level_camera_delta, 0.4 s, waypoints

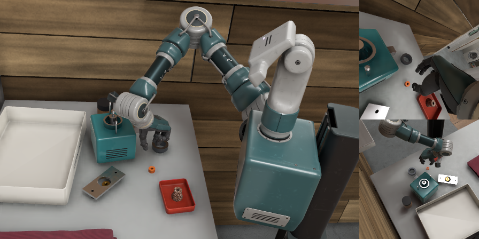R 0 843 1001, 1 100 -1, 67 0 74, 32, tips 15 23 124, 24 71 125, 7 70 125, -10 40 67, -22 39 60. Base. Camera 953, 6 59 80, 99 -11 0

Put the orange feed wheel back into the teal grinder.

R510585493499500500501t500500500i500500500m500500500r499500500l500500499 B500500500
